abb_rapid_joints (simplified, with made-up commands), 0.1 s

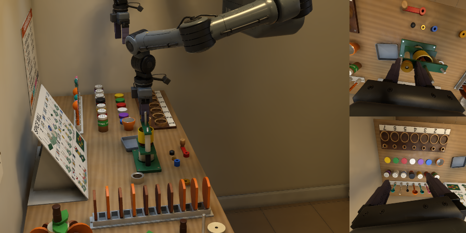R joints -14 121 -13 111 -53 19 117, 361 -534 344, 0 0 -100, 0 100 0, 94. L joints 75 0 -101 74 -76 -11 150, 443 -48 170, 0 0 -100, 24 97 0, 38. Torso joints 679. Base. Camera 1014 1463 868, -38 -83 -40, -91 41 1
T_ROB_R: MoveAbsJ [-13.7,120.8,-12.9,110.5,-53.4,18.6,117.0], v10, fine, tool0;
T_ROB_R: g_MoveTo 94.0;
T_ROB_L: MoveAbsJ [75.2,-0.1,-100.6,74.1,-75.9,-11.4,150.3], v10, fine, tool0;
T_ROB_L: g_MoveTo 38.3;
Set_torso [678.7];
Set_base [0.0,0.0,0.0];

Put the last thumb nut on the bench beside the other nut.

T_ROB_L: MoveAbsJ [75.8,-0.3,-101.5,74.1,-75.2,-10.7,144.6], v40, fine, tool0;
